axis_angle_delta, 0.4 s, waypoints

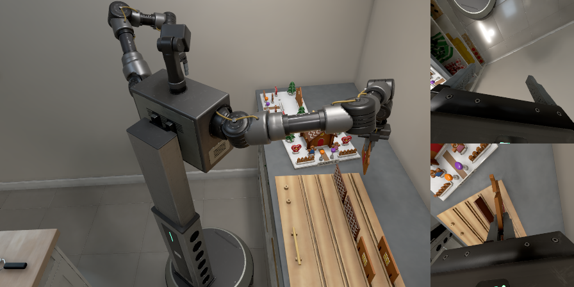R 510 -586 234, 0 0 -100, 42 -91 0, 7. L 441 453 332, 0 0 -100, 0 100 0, 110. Base. Camera -569 -787 1189, 52 53 -67, 65 -76 -10

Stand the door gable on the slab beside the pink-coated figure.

right position: 2.2 0.5 5.0; rotation: 0.02 -0.01 -1.00 6.8; gripper: 0.4
left position: 0.0 0.0 0.0
base: 0.0 0.0 0.0
